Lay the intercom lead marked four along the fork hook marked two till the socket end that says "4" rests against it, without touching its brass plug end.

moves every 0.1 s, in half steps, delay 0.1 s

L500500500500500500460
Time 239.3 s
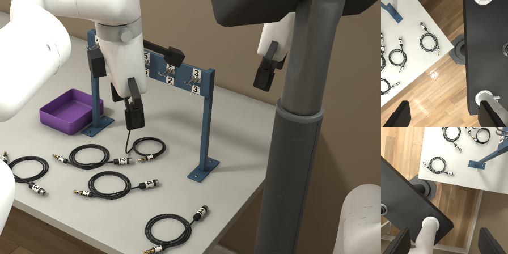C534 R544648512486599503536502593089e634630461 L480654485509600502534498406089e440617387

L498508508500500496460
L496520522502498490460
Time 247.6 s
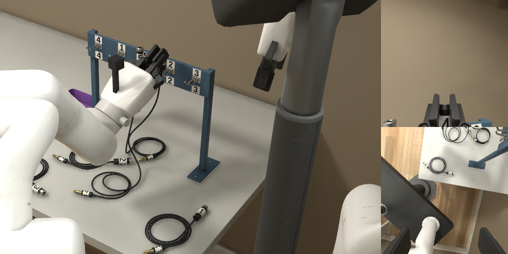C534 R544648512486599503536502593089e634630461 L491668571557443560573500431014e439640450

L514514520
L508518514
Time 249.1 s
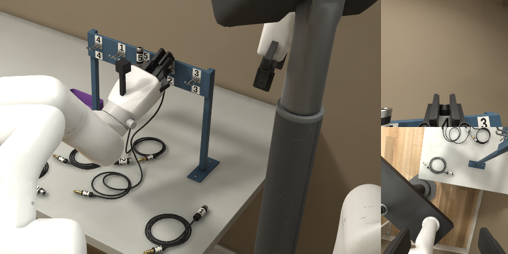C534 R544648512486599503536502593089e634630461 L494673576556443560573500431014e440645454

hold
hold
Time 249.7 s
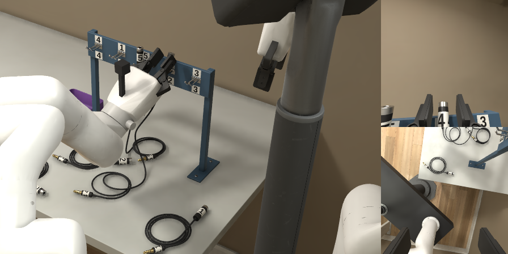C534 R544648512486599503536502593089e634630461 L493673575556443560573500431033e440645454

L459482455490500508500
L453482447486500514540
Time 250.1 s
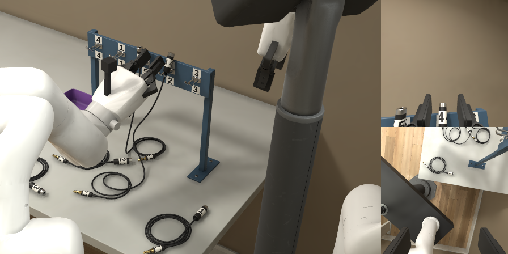C534 R544648512486599503536502593089e634630461 L485670566560451564573500432043e438636446

L463486453480500518538
L471492460484502514500
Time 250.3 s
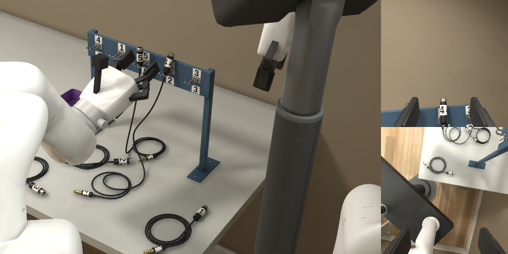C534 R544648512486599503536502593089e634630461 L480669560563462568573500432088e438628434

L476494468488502510500
L480494478
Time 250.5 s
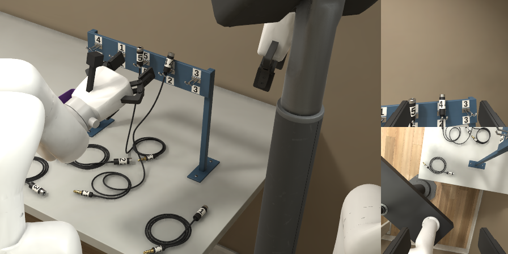C534 R544648512486599503536502593089e634630461 L478668557565467569573500431089e438625430

hold
hold
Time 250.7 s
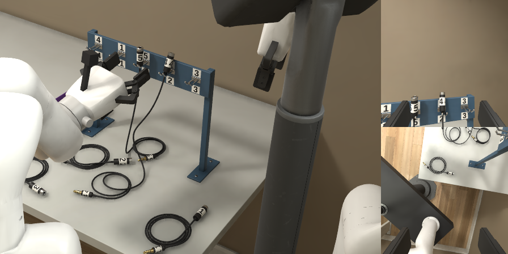C534 R544648512486599503536502593089e634630461 L476668556565468569573500431089e438624428

hold
hold
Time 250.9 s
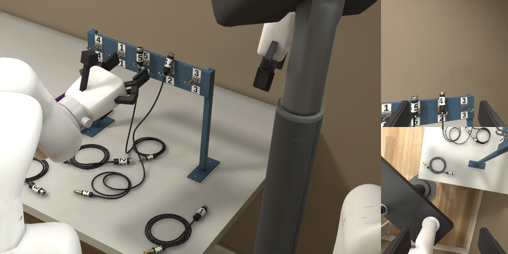C534 R544648512486599503536502593089e634630461 L476668556565468569573500431089e438624428

hold
L502498500
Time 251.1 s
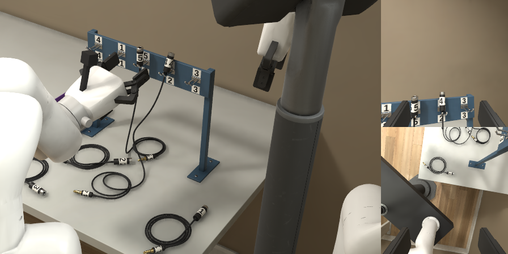C534 R544648512486599503536502593089e634630461 L476668556565468569573500431089e438624428

hold
L502498500
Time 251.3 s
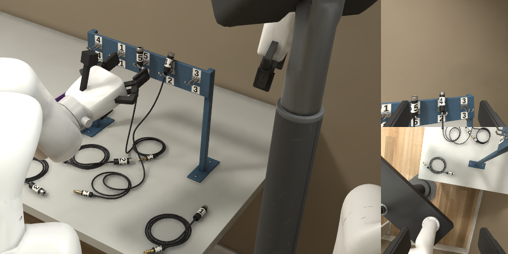C534 R544648512486599503536502593089e634630461 L476668556565468569573500431089e438624428

hold
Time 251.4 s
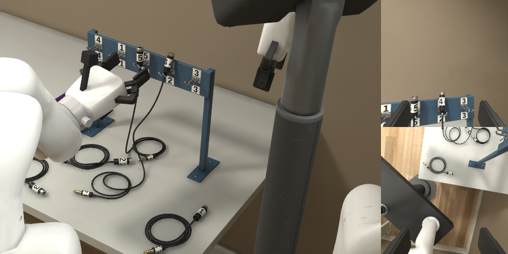C534 R544648512486599503536502593089e634630461 L476668556565468569573500431089e438624428

hold
hold
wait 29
done
